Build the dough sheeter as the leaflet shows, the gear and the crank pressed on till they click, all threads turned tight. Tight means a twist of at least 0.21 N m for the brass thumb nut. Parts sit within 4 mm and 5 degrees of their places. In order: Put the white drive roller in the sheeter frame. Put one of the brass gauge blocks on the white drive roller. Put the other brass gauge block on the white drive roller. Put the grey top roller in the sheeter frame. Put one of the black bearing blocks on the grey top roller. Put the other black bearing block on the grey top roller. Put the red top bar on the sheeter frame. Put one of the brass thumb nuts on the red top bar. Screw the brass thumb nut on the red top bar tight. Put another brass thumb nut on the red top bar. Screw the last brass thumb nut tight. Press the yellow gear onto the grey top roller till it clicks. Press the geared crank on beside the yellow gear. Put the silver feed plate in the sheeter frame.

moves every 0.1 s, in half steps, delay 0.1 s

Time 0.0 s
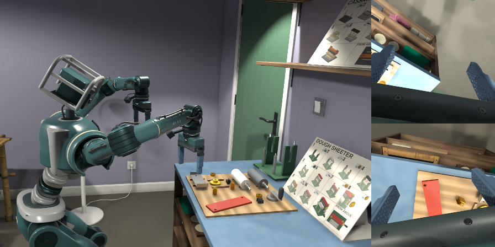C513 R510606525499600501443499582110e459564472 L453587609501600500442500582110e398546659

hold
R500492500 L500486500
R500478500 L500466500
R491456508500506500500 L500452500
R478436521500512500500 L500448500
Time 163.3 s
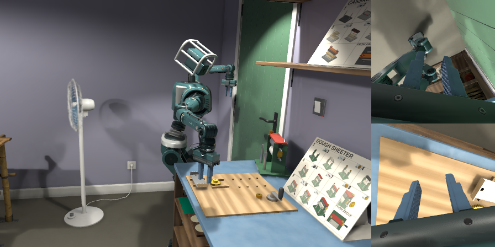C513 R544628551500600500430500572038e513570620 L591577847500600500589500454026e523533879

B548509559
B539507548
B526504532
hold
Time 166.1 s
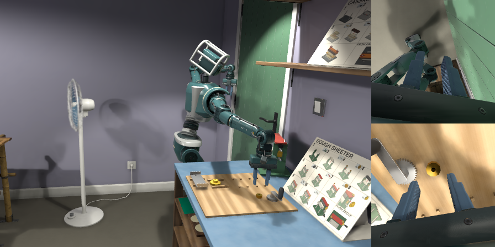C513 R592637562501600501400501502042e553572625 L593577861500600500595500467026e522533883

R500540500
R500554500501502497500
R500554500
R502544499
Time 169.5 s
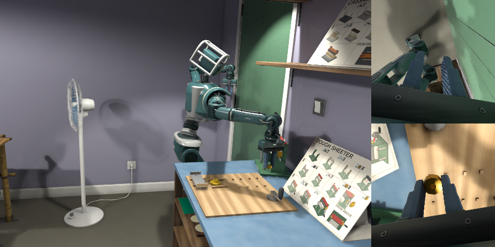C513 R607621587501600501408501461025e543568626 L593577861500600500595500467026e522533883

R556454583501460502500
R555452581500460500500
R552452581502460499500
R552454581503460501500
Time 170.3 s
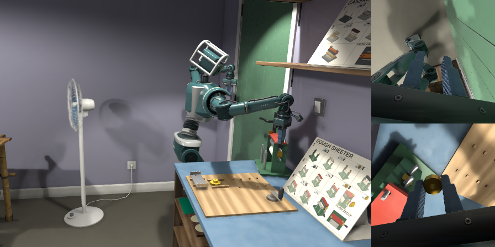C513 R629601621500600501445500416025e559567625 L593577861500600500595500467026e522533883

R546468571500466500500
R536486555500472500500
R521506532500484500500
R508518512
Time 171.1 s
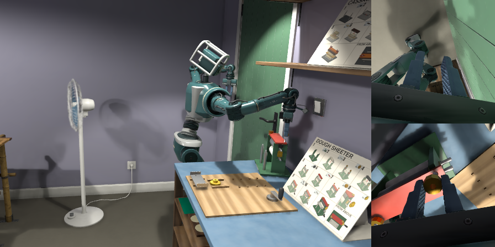C513 R638598635500600501466501406025e568567627 L593577861500600500595500467026e522533883

hold
R500502500
R499504498
R496510498
R496514498501500497500
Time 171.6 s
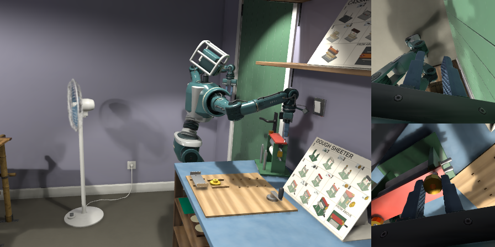C513 R638599635500600501466501406025e567567626 L593577861500600500595500467026e522533883

R496516498
R499516498
R500518500
R500518500
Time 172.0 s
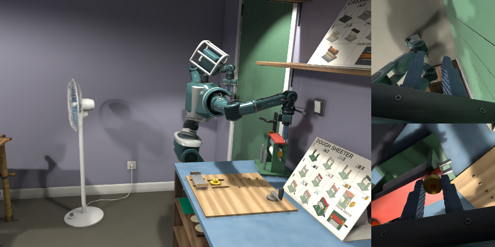C513 R638602635501600501466501406025e565567626 L593577861500600500595500467026e522533883

R500514500
R500508500
R500504500
hold
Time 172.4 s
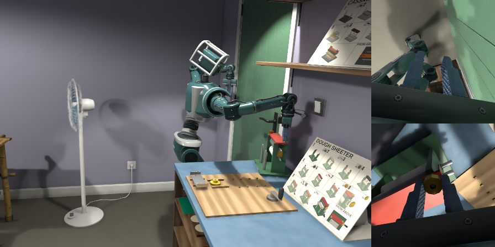C513 R638604635501600501466501406025e565567626 L593577861500600500595500467026e522533883

hold
R500504500500522500500
R500504500502550499500
R500504500502580499500
R500504500502602499500
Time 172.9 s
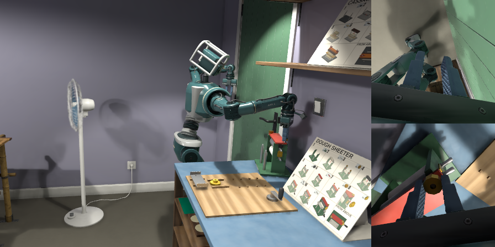C513 R638604635501600501438502421025e564567626 L593577861500600500595500467026e522533883

R500504500503612501500
R500504500503614501500e500506500
R500504500503614501500
R500504500503616501500
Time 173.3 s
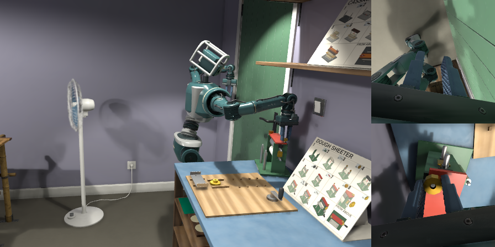C513 R638604635501600500400501491025e565567626 L593578861500600500595500467026e522533883

R500504500502616499500
R500504500502616499500
R500504500503616498500
R499504498503614498500
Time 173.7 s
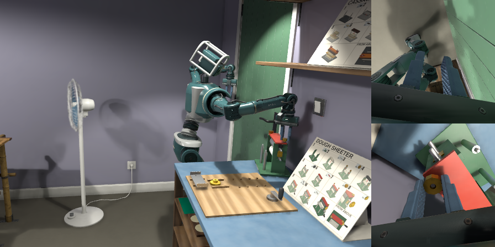C513 R638604635501600501426500567025e565567626 L593577861500600500595500467026e522533883

R499504498502614499500
R499504498503616501500
R498504501503616501500
R498504501503616501500e500506500 Le501500502
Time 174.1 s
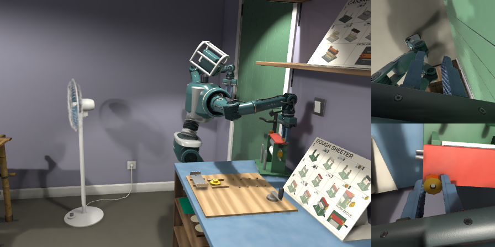C513 R638604635501600501499499600025e564566626 L593577861500600500595500467026e522533883

R498504501503616501500
R498504501503616501500
R498504501503614501500
R498502501504614500500
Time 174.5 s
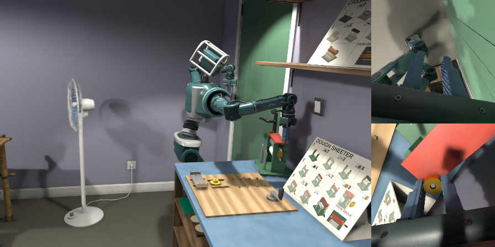C513 R638605635501600500573499568025e565567626 L593577861500600500595500467026e522533883

R498502501504614500500
R498502501504614500500
R498502501503614498500
R498502501502616499500
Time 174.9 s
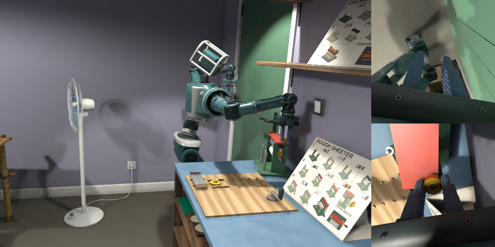C513 R638605635501600501600499493025e565567626 L593577861500600500595500467026e522533883

R498502501502614499500
R500502500502610499500
R500502500502592499500e500506500 Le501500502
R500502500502568499500
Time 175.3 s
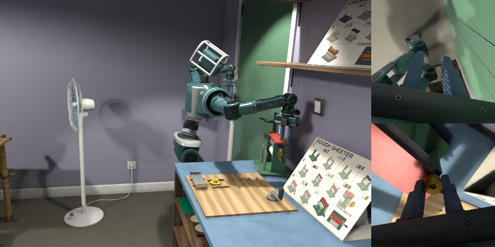C513 R638605635501600500567500426025e565567626 L593577861500600500595500467026e522533883

R501502502502536499500
R500502500502512499500
R500502500502502499500
hold
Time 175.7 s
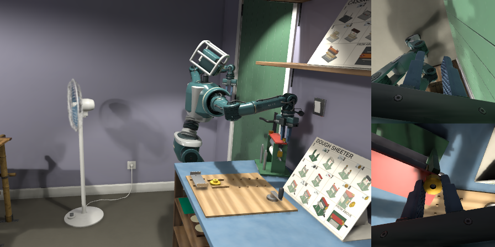C513 R638605635501600501554500416025e565567626 L593577861500600500595500467026e522533884

R500502500502500499511
hold
hold
hold
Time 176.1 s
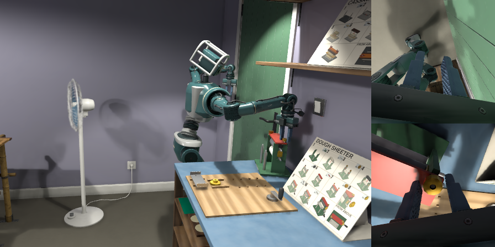C513 R638605635501600501553501415036e564567626 L593577861500600500595500467026e522533884

R500500500500496500500
R500502500500484500500
R500502500500466500500
R500500500500436500500
R500500500497408499500
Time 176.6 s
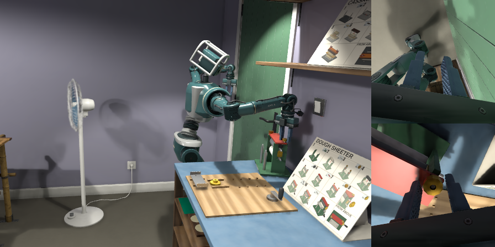C513 R638605635501600502568500426036e564567626 L593577861500600500595500467026e522533884

R500500500497394499500
R500500500500388500500
R500500500500386500500
R500500500498384501500
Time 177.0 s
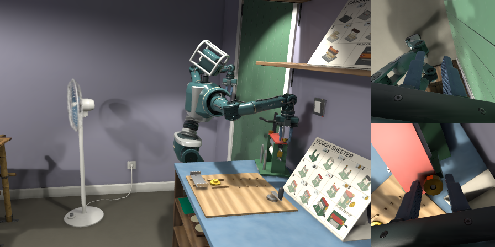C513 R638605635501600502600499494036e564567626 L593577861500600500595500467026e522533884

R500500500497384499500
R501500502499384498500
R500500500500386500500e502506499
R500500500498386501500
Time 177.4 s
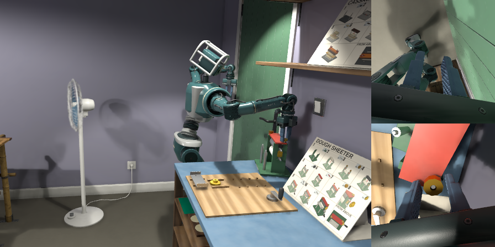C513 R638605635501600501571498571036e564567626 L593577861500600500595500467026e522534884

R500500500497386499500
R500500500497384499500
R500500500498386501500
R500500500498386501500
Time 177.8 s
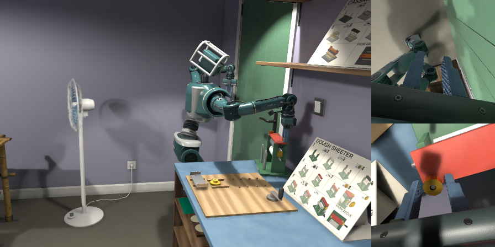C513 R638605635501600501496499600036e564567626 L593577861500600500595500467026e522534883

R500500500500384500500
R500500500500384500500
R500500500497386499500
R500500500497386499500
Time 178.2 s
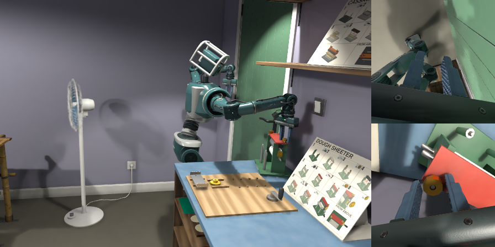C513 R638605635501600502423500564036e564567626 L593577861500600500595500467026e522534883

R500500500499386498500e500506500 Le501500502
R500500500500384500500
R500500500498384501500
R500502500498386501500
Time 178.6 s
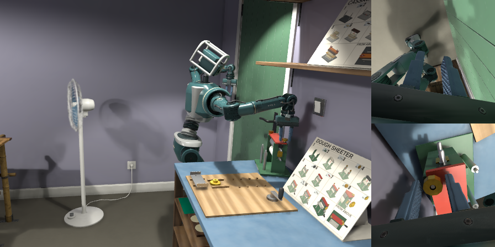C513 R638605635501600502401501486036e565567626 L593577861500600500595500467026e522534884

R500500500499386498500
R500500500499386498500
R500500500497388499500
R500500500498398501500
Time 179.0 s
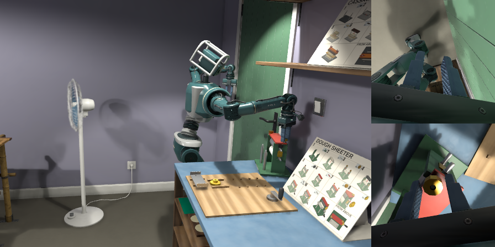C513 R638605635501600501443502418036e564567626 L593577861500600500595500467026e522534884

R500500500500436500500
hold
R500500500500496500500
R500500500500500500476
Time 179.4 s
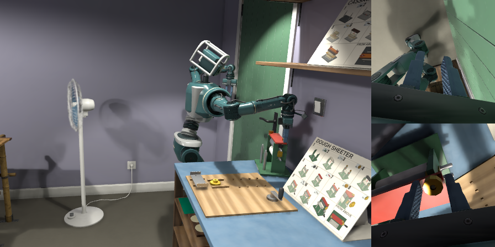C513 R638605635501600501478502402036e564567626 L593577861500600500595500467026e522534884

hold
hold
hold
R500500500500504500500
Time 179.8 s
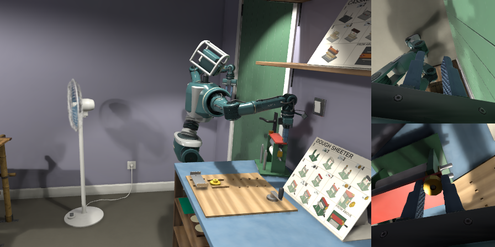C513 R638605635501600501479502402026e564567626 L593577861500600500595500467026e522534884

R500500500500528500500
R500500500500556500500
R500500500500584500500
R500500500502604499500e502506499
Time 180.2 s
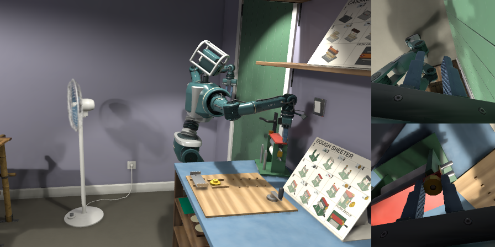C513 R638605635501600501453501412025e564567626 L593577861500600500595500467026e522534884

R500500500503612501500 Le499494498
R500500500503614501500e501502497
R500500500502616499500
R500500500502616499500
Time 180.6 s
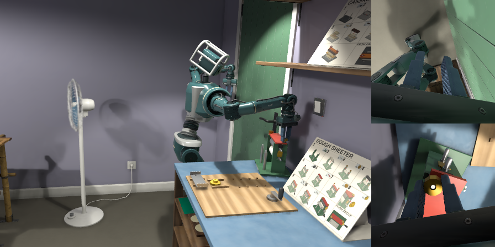C513 R638605635501600501404501473025e565567626 L593577861500600500595500467026e522533883

R500500500502614499500
R500500500502616499500
R500500500503616498500
R500500500503616498500
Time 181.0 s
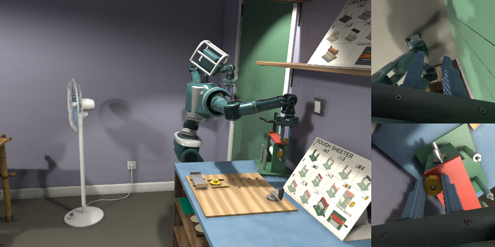C513 R638605635500600500416500554025e565567626 L593577861500600500595500467026e522533883

R500500500502614499500
R500498500502614499500e500506500 Le500498500
R500498500502616499500
R500498500502616499500
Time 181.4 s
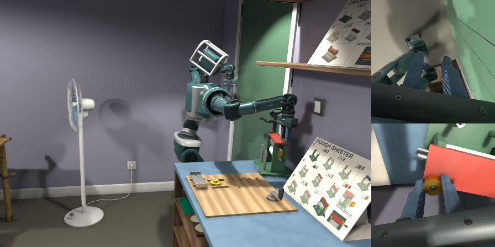C513 R638605635501600501483499599025e565567626 L593577861500600500595500467026e522533883

R498498501502614499500
R498498501502614499500
R498498501503614498500
R500498500503616498500
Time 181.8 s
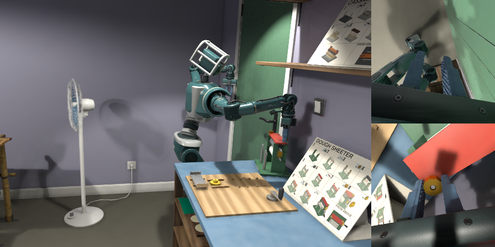C513 R638605635501600500561499579025e565567626 L593577861500600500595500467026e522533883

R500498500503616498500
R500498500503616498500
R498498501503616498500
R500498500502614499500e499504498
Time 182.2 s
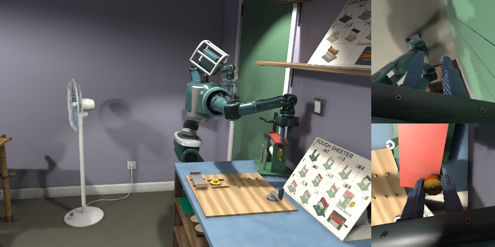C513 R638605635501600501600499507025e564566626 L593577861500600500595500467026e522533883

R500498500502614499500
R500498500502612499500
R500498500502596499500
R500498500502574499500
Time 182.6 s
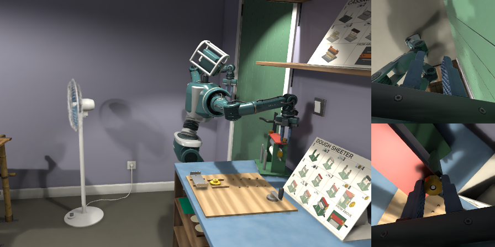C513 R638605635500600501574500433025e565567626 L593577861500600500595500467026e522533883

R500498500502544499500
hold
hold
hold
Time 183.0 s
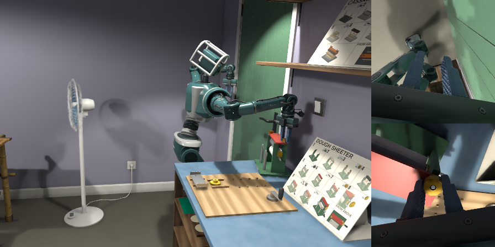C513 R638605635500600501554501416025e565567626 L593577861500600500595500467026e522533883

R500498500502500499511
hold
hold
hold
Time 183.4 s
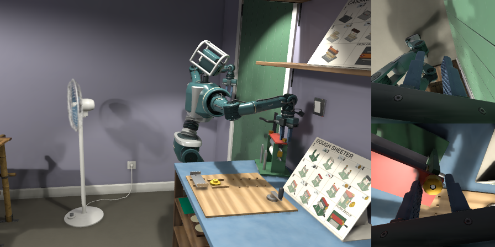C513 R638605635501600501554501416036e564567626 L593577861500600500595500467026e522533883

R500502500500490500500
R500502500499476498500
R500502500499452498500
R500500500498422501500
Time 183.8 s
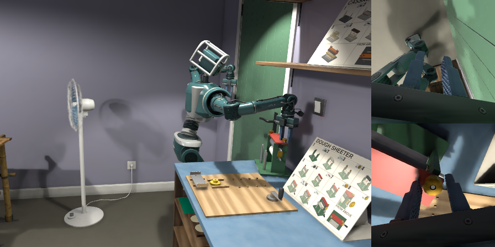C513 R638605635501600501563500423036e564567626 L593577861500600500595500467026e522533883

R500500500498400501500
R500500500500390500500e502506499
R500500500500386500500
R500500500499384498500
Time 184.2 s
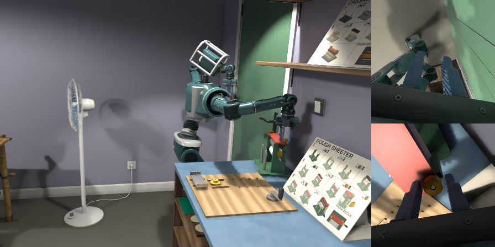C513 R638605635501600502599499484036e564567626 L593578861500600500595500467026e522533883

R500500500497384499500
R500500500497386499500
R501500502498384501500
R500500500498384501500
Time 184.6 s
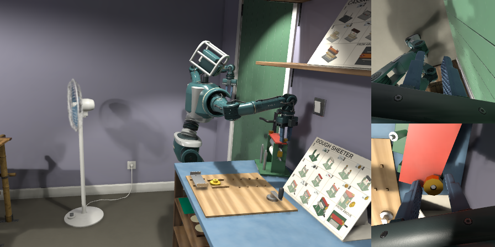C513 R638605635501600501578498562036e564567626 L593577861500600500595500467026e522533883

R500500500500386500500
R500500500500386500500
R500500500497386499500
R500500500497386499500e500506500 Le501500502
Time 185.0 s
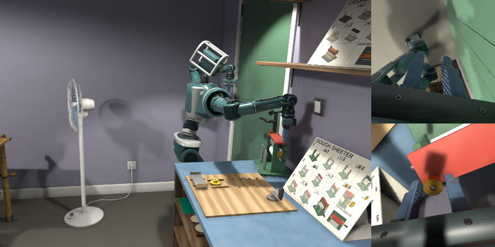C513 R638605635501600502506498600036e564566626 L593577861500600500595500467026e522533883

R500500500498384501500
R500498500500384500500
R498500501500386500500
R500500500499386498500
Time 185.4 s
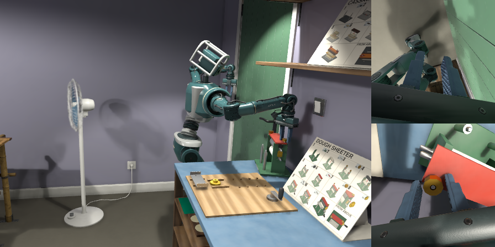C513 R638605635501600502430500572036e564567626 L593577861500600500595500467026e522533883

R500500500497384499500
R500500500497384499500
R500500500498386501500
R500500500498386501500
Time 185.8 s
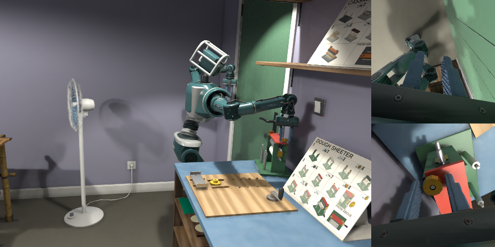C513 R638605635501600501400501496036e564567626 L593577861500600500595500467026e522533883

R500500500499384498500e500506500 Le501500502
R500500500499384498500
R500500500499386498500
R500502500498390501500
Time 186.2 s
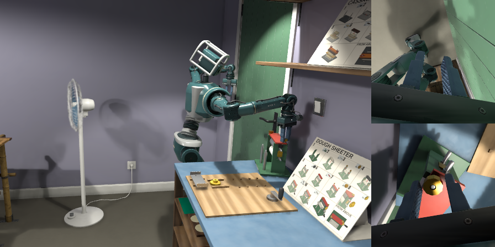C513 R638605635501600501435502424036e564567626 L593577861500600500595500467026e522533884

R500500500498416501500
R500500500500458500500
R500500500
hold
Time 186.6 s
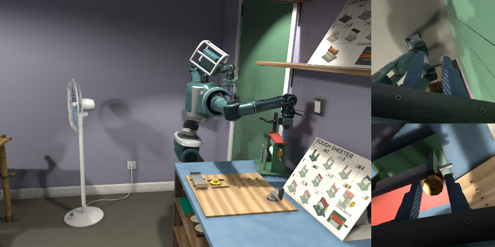C513 R638605635501600501479502402036e564567626 L593577861500600500595500467026e522533884

R500500500500500500476
hold
hold
hold
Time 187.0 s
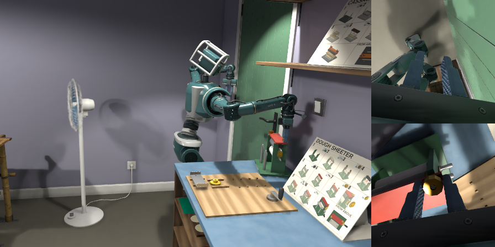C513 R638605635501600501479502402026e564567626 L593577861500600500595500467026e522533884

hold
hold
R500500500500516500500
R500500500500542500500
R500500500500570500500
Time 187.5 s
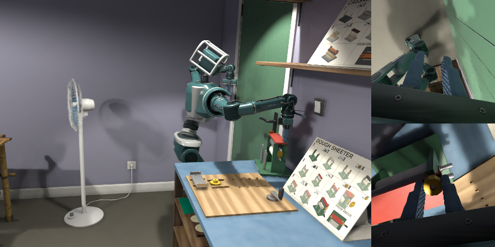C513 R638605635501600501471502404025e564567626 L593577861500600500595500467026e522533884

R500500500500594500500
R500500500503610501500
R500500500503616501500
R500500500502616499500
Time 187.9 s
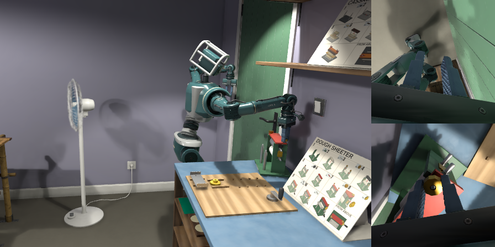C513 R638605635501600501416501445025e564567626 L593577861500600500595500467026e522533884

R500500500502614499500e499504498
R500500500502614499500
R500500500502616499500
R500500500503616498500
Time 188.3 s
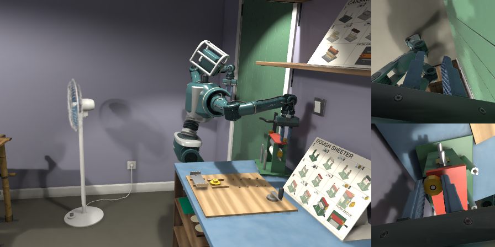C513 R638606635501600500403500525025e565567626 L593577861500600500595500467026e522534884

R500498500503614498500
R500498500502614499500
R500498500502616499500
R500498500502616499500
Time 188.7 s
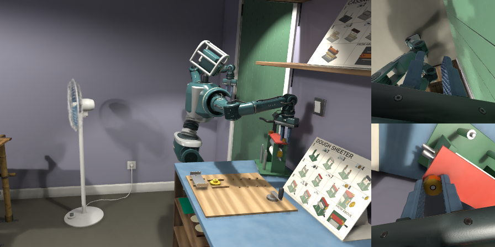C513 R638606635501600501453500588025e565567626 L593577861500600500595500467026e522534884

R500498500502616499500e499504498
R498498501502614499500
R498498501502614499500
R498498501503616498500
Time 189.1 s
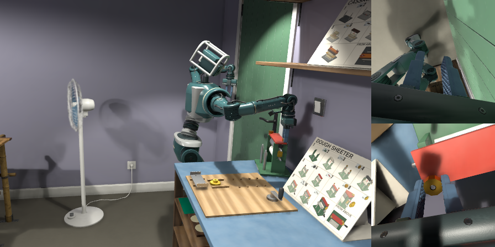C513 R638606635501600500534499594025e565567626 L593577861500600500595500467026e522534883

R498498501503616498500
R500498500503614498500
R498498501503614498500
R500498500503616498500e500506500 Le501500502
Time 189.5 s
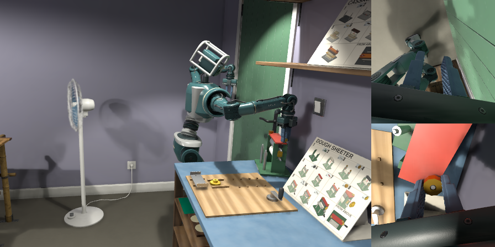C513 R638606635501600500593499538025e564567626 L593577861500600500595500467026e522534883

R498498501502616499500 Le499492498
R500498500502616499500
R500498500502614499500
R500498500502604499500
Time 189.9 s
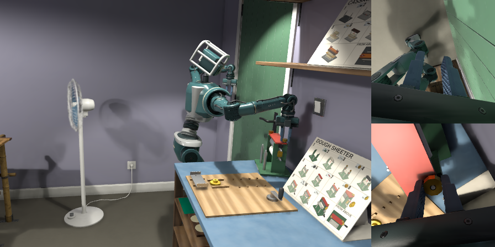C513 R638606635500600501590500457025e565567626 L593577861500600500595500467026e522533883

R500498500502588499500
R500498500502558499500
R500498500502528499500
hold
